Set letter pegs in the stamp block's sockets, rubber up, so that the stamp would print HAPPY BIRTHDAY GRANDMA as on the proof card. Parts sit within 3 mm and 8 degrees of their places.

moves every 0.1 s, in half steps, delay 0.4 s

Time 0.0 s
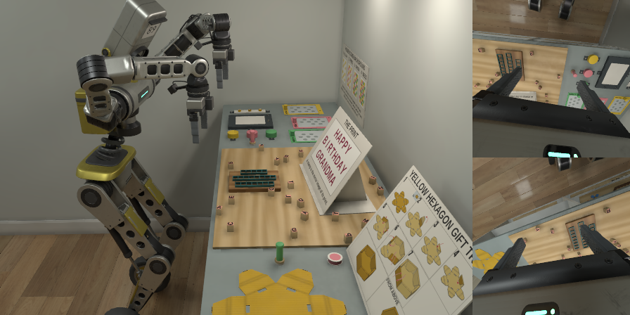C525 R468637583500600500514500599110e403577551 L484620665500600500514500599110e459578731

hold
R500500498
R498500492500502500500
R494498483500508498500
R488496474498512498500
R484496463498516498500
R480498453498520498500e462508485
R475500448499524496500e456510485
R470500445499528496500e451518480
R465506442502530498500e450528478
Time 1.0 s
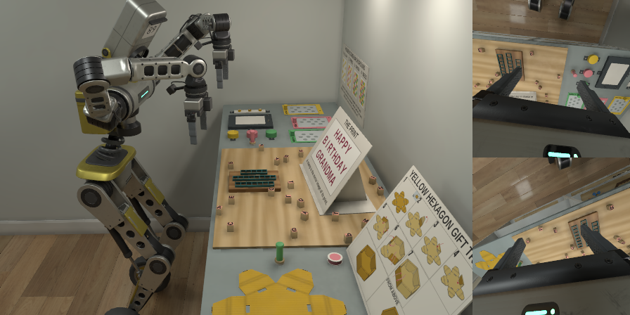C525 R466637579501600499521501598110e399579549 L484620665500600500514500599110e459578731

R461512443504530499500e448534476
R460518447504530499500e448540476
R460526453504530499500
R459534462506530501500
R464538473509528502500
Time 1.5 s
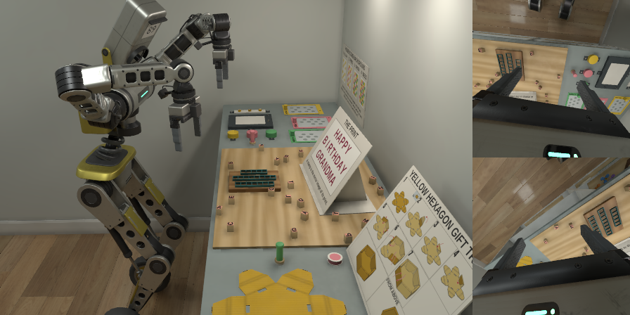C525 R458637564503600499545499590110e386585543 L484620665500600500514500599110e459578731

R472544483511524502500e475564479
R478548494511520504500e485570479
R487550505509516504500e496572480
R493548516507512505500e509570484
R501544524507508505500e519568486
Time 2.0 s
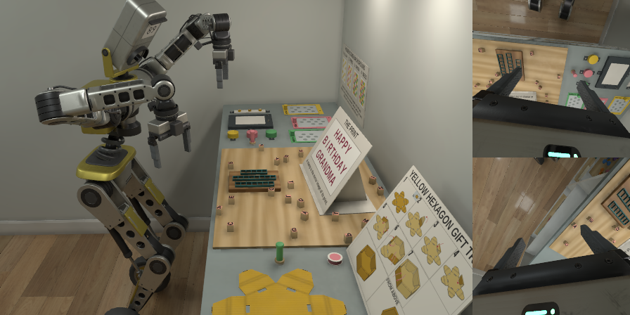C525 R448646553504600505567494574110e375601536 L484620665500600500514500599110e459578731

R509540531505504505500e530562488
R514534536e541554491
R516530539499498504500e543550493
R519522541496496503500e548540496 Le500496502
R521516541496496501500e549530498
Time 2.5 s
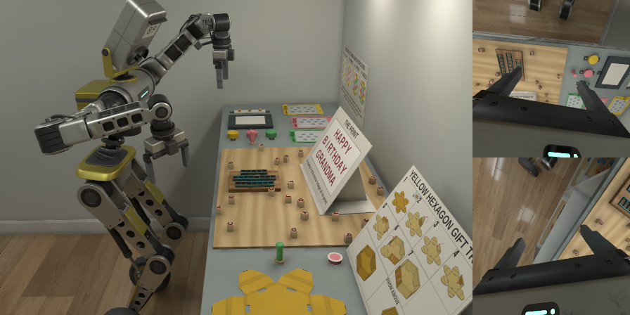C525 R446659557502599513576490565110e378620532 L484620665500600500514500599110e459578731

R520510539494496499500e547522500
R519508533492494500500e543514501
R518504529492494500500e546508505
R516502525492494500500e542504505
R513500522491496498500e534502505
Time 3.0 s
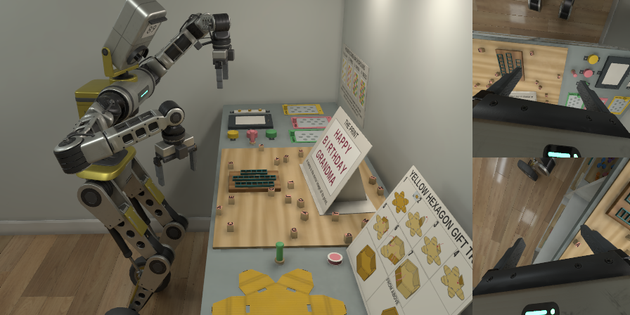C525 R451665568499599511575494566110e390630532 L484620665500600500514500599110e459578731

R510500516493496497500e526500505
R507500513496498499500e517498503
R504498507496498499500
R503498504
hold
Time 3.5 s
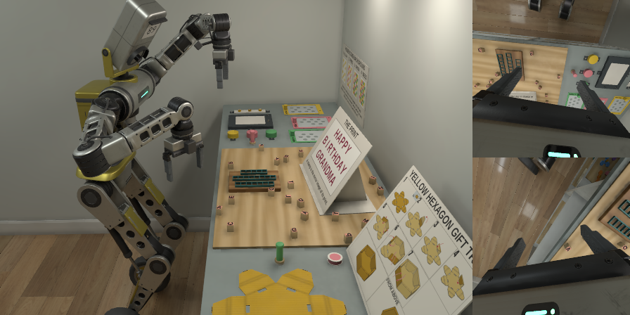C525 R455666575500600502571499570110e400631533 L484620665500600500514500599110e459578731

hold
hold
B500500501
B501500506
B502500514
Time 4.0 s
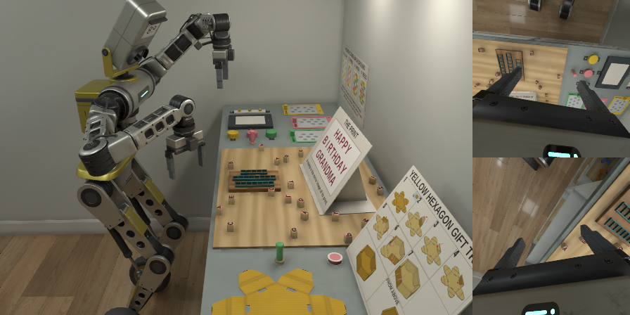C525 R456666576500600500570500571110e402631533 L484620665500600500514500599110e459578731

B503500523
R500502502 L500500502 B503500531
B504500538
R500500502 B505500544
B506500551
B507501557
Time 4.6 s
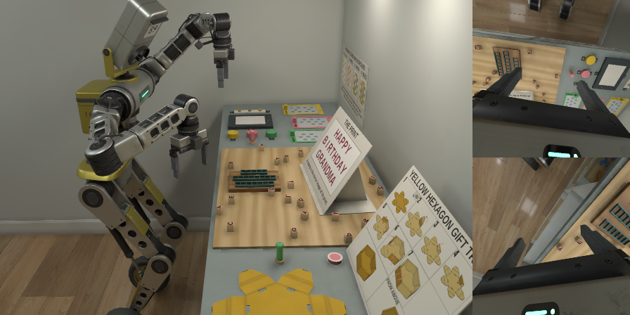C525 R461666580500600500567500575110e411631534 L484620670500600500509500600110e455578736

B508501563
L500500502 B508501568
B508500572
B508500576
R500500502 B509501579
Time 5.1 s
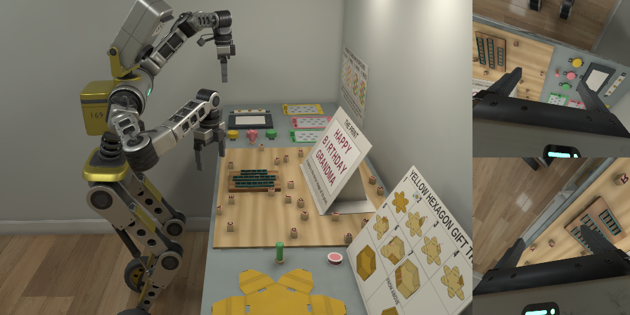C525 R479666596500600500551500586110e440631543 L484620689500600500490500600110e442578749

B510501581
B510501582
B510500583
L498500500 B509501583
B509501582
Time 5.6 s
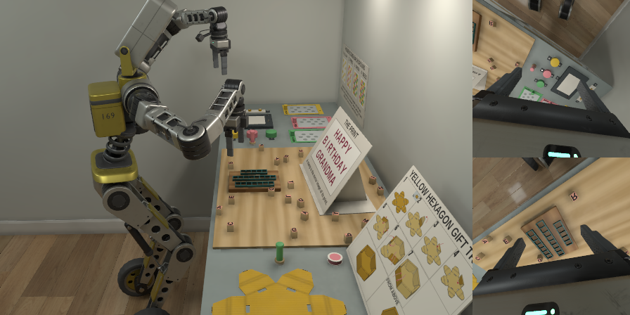C525 R498666626500600500525500597110e477631564 L478620716500600500463500593110e420578763

B509501580
B509500578
B509500575
B509501571
B508501566
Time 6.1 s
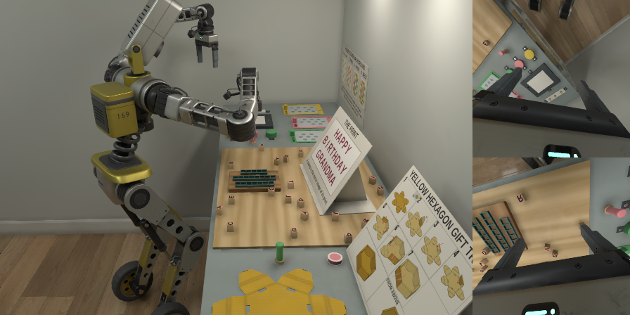C525 R509666664500600500494500600110e508631598 L461620743500600500436500577110e392578769

L500500500 B507500561
R502500498 B506500555
B505500549
L502500500 B505500543
B504500536
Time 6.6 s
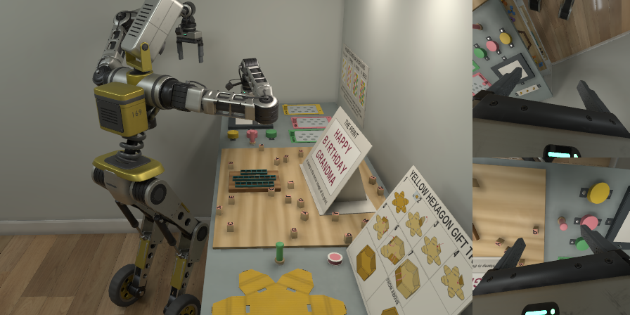C525 R509666698500600500468500595110e525631633 L441620762500600500418500557110e369578768

B503500528
R500500498 B503500519
B502500512
R502500498 L502500500
B494500507
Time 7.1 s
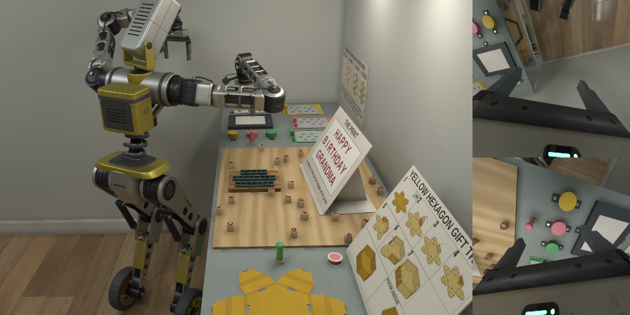C525 R504666717500600500452500588110e530631654 L427620769500600500409500542110e356578764

B485500516
B475500528
R498498500 B466499538
L498500498 B457498547
B449498555
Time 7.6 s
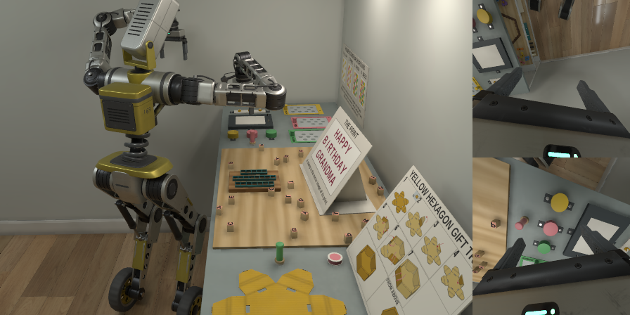C525 R502666721500600500449500586110e530631657 L423620770500600500408500538110e351578760

R498498498 L498498498 B443497563
B439496569
R500500500 B435495573
B433495575
B432495576
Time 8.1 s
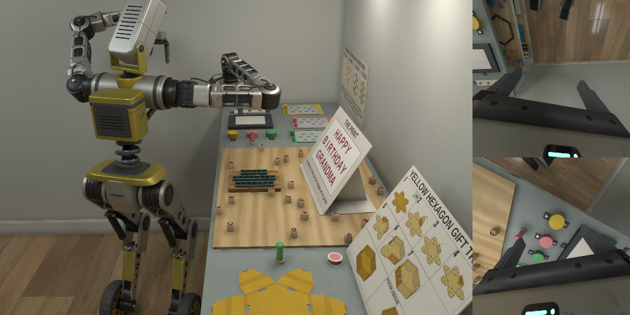C525 R485666716500600500435500576110e523631659 L399620751500600500402500522110e328578726

R500500500 B432495576
B434496574
B438496570
B443496564
B449497557
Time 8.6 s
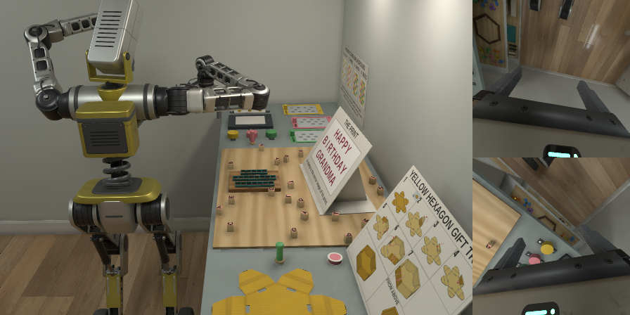C525 R460666703500600500416500555110e512631659 L367620713500600500400500494110e306578669

B456498549
B464499541
B472499531
R502502502 B482500520
B492500509
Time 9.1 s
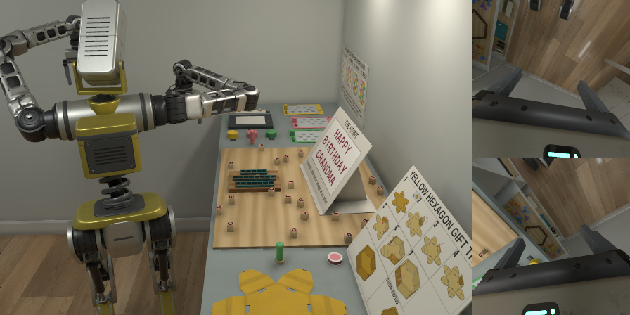C525 R442666687500600500406500533110e504631657 L350619673500600500405500470110e301578618

R502502502 L501502504 B499500498
B501500487
B500500477
B500500468
L502500500 B500500459
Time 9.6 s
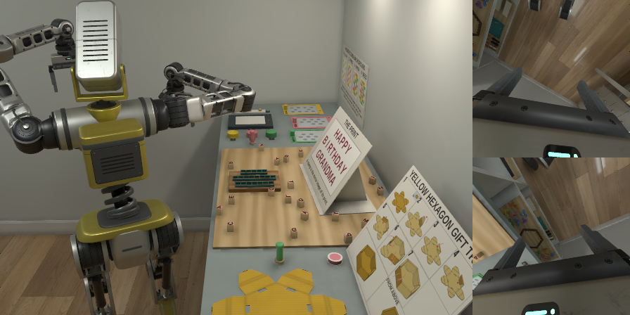C525 R437666680500600500403500525110e502631655 L346619659500600500407500462110e302578604

R502500500 L502500502 B500500450
B499500443
B499500436
L502500500 B500500430
B500500426
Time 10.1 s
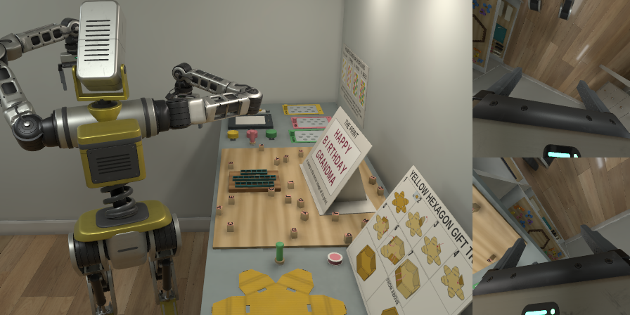C525 R449666675500600500407500536110e512631640 L357620665500600500404500473110e307578617

B500500423
B500500420
B500500419
B500500420
B500500422
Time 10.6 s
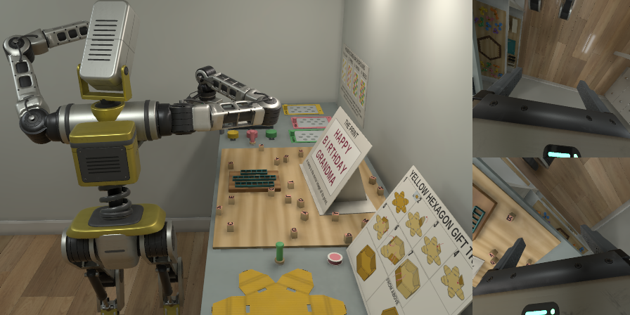C525 R474666659500600500419500558110e526631608 L382620673500600500400500499110e322578640

B500500426
B500500430
B500500435
B500500442
B500500450
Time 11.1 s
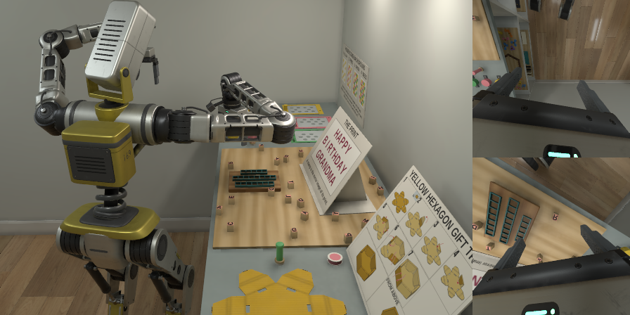C525 R496666633500600500440500580110e530631569 L412620673500600500404500528110e345578660

L498500500 B500500458
B500500467
B500500477
R498500502 B500500487
L498500502
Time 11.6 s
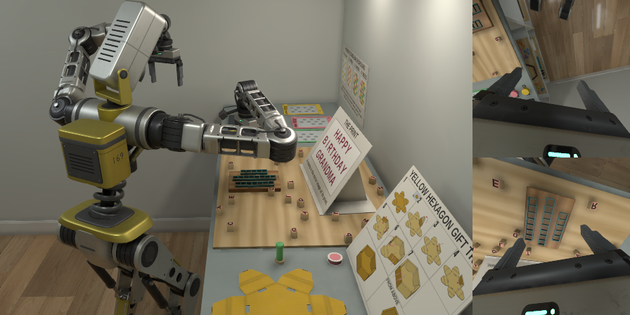C525 R507666610500600500459500591110e527631542 L434620668500600500413500549110e364578669

hold
hold
hold
R506502491500514500460
R514504481500532500460
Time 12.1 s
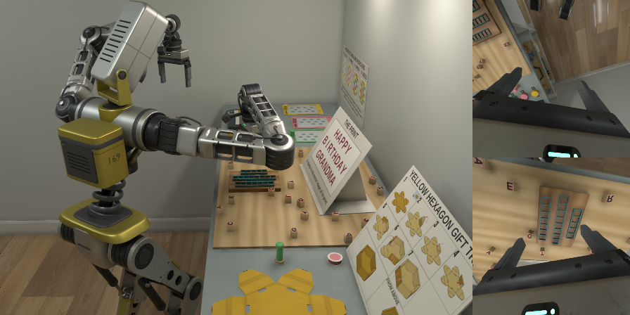C525 R508666604500600500465500594110e525631536 L439620666500600500416500554110e369578671

R527506466500558500460
R537510453500580500460
R541512444500592500463
R543510444500596500500
R543510444500596500500
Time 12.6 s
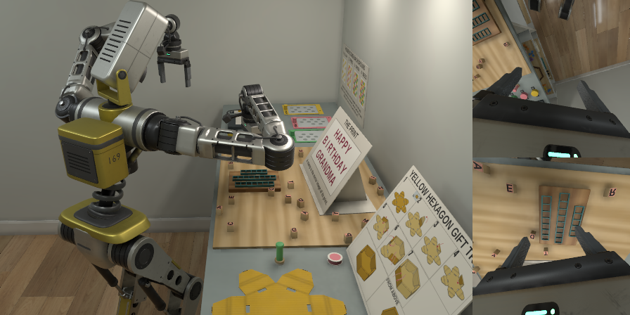C525 R511666601500600500481500598066e524630531 L439620666500600500416500554110e369578671

R543512444500596500500
R543512442500596500500
R545510443500596500500
R545510443500596500500e467478460
R543512444500596500500e468484464
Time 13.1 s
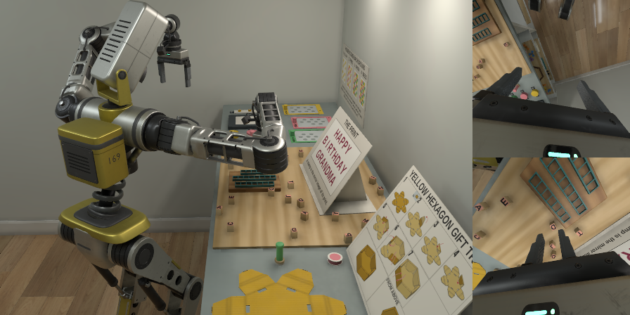C525 R522669586500600500563500578028e515622513 L439620666500600500416500554110e369578671

R543512444500596500500
R543512444498596500500
R543510444498596500500
R543510444500596498500
R543512442500596498500e480488484
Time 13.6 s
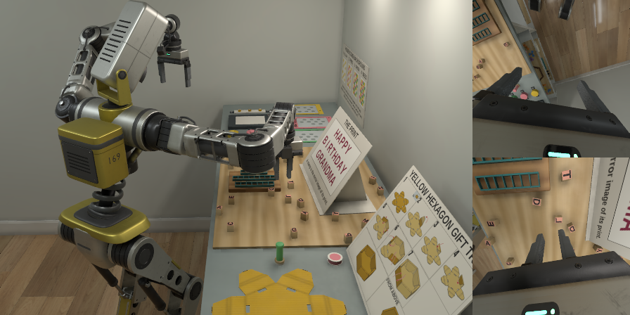C525 R534673570500600500600500498028e507616503 L439620666500600500416500554110e369578671

R543512442500596500500e488494490
R545510443500596500500e490496492
R543512444498596500500e495496497
R543512444498596500500e495496497
R543510444500596498500e498496498
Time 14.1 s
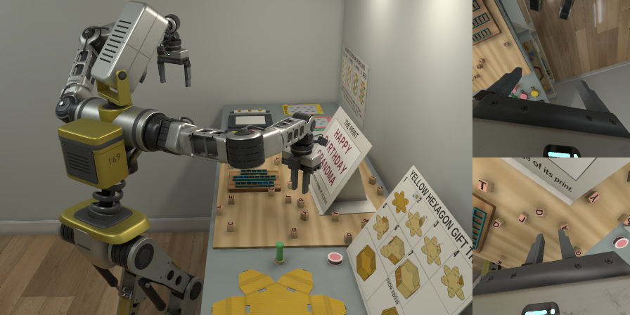C525 R546676555500600500560500420028e501612498 L439619666500600500416500554110e369578671

R545510443500596498500
R545512443500596500500
R543512444500596500500
R543512444498596500500
R541510444498594500500e512510510
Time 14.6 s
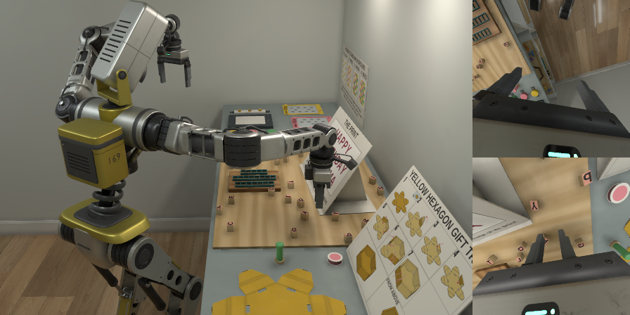C525 R558678539500600500474500403028e501611498 L439620666500600500416500554110e369578671

R540512449500588500500e515514511
R531518461500566498500e512510510
R519522475498542498500e510508508
R510518490498522500500
R504510497
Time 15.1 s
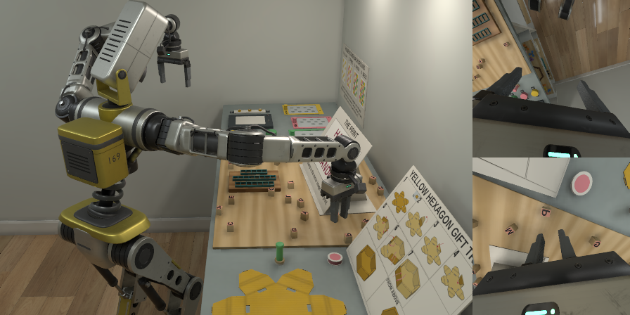C525 R570682524499600500408499460028e504613501 L439620666500600500416500554110e369578671

R500504500
hold
hold
hold
hold
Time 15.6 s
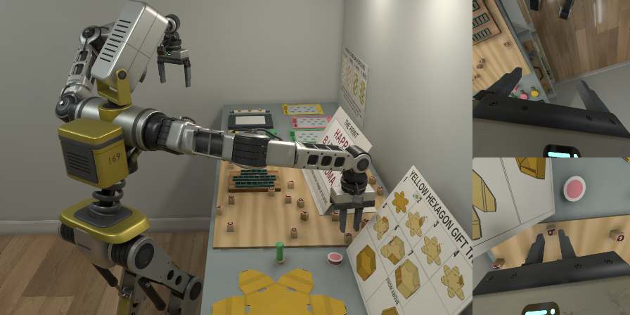C525 R574686519499600500401499487028e506614502 L439620666500600500416500554110e369578671

R500514500
R500526498502502500500
R498530498
R500526500
R500518502
R500508500500500500487
hold
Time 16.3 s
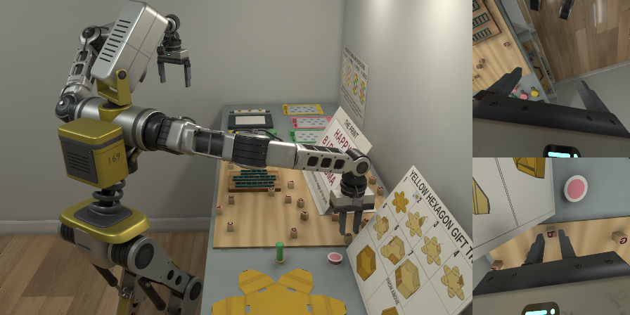C525 R574689519500600500401500488028e506615502 L439620666500600500416500554110e369578671

hold
hold
R500496500498500500495
R500482500
R497466505
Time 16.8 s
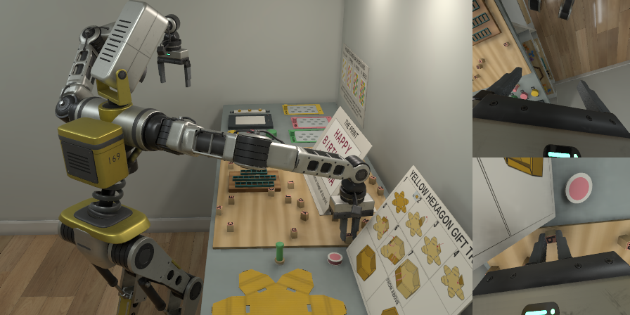C525 R573693519500600501401500488019e507615503 L439620666500600500416500554110e369578671

R488448519502492500500
R476440540502482500500
R458458570500472500500
R442482594500464500500e488494490
R434496604500458500500
R435500608500456500500
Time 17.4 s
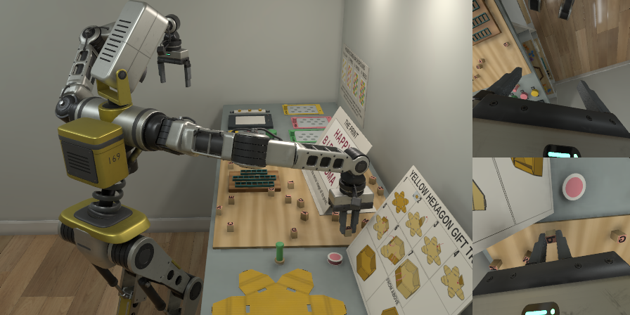C525 R572684522500600500401500484019e504612501 L439620666500600500416500554110e369578671

R433502608500456502500
R433502608500456502500
R433500608500456502500
R433500608500456502500
R433500608502456500500
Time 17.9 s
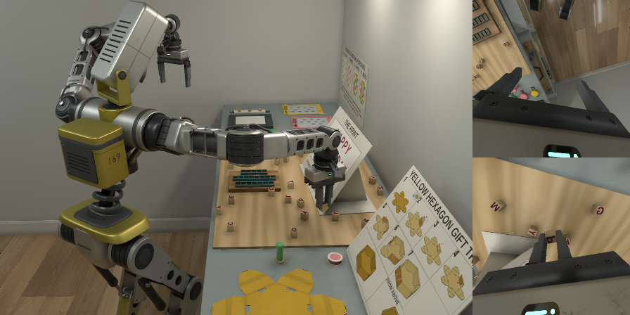C525 R556680548501600500413500450019e504612501 L439620666500600500416500554110e369578671

R432500606502456500500
R434500606500456500500
R435500608500456500500
R435500610500458502500e545560597
R433500608500458502500
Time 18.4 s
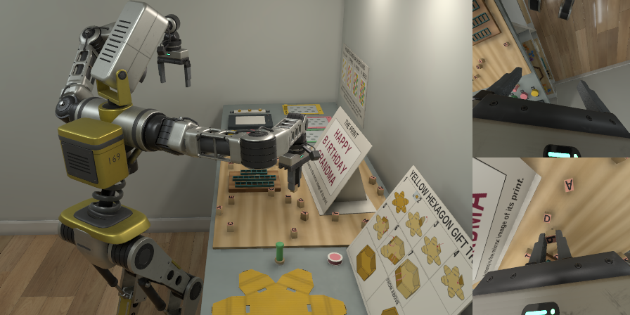C525 R537680578501600500441500419019e514621511 L439620666500600500416500554110e369578671

R434500606500458500500
R439502597500460500500
R454502575502468500500
R470502549502480500500
R484506522
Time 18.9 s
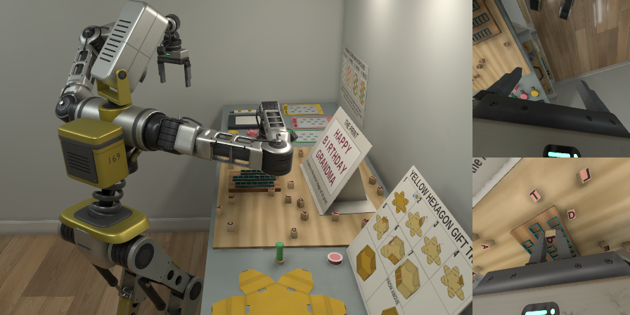C525 R519680607500600500479500402019e525637539 L439620666500600500416500554110e369578671

R495506507500498500500
R500504500
hold
hold
hold
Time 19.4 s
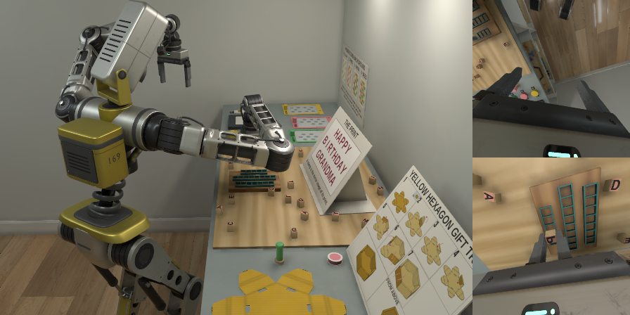C525 R510681621500600500499500400019e526641553 L439620666500600500416500554110e369578671

hold
R502516500500498500500
R502532502500496500500
R502532500500500500500
R500520500502506500500
R500514500500504500500
R500512500500498500500
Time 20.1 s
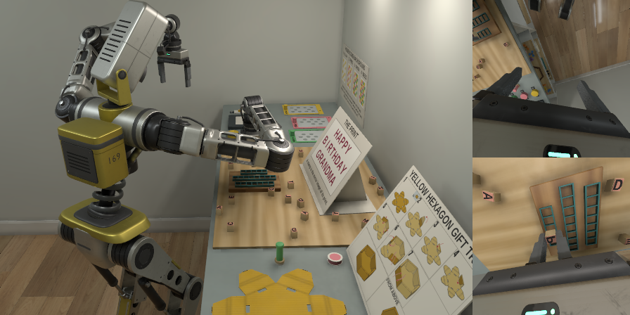C525 R510683621500600500500500400019e525642552 L439620666500600500416500554110e369578671

R500510500
hold
hold
R500500500500500500510
R500500500500500500509
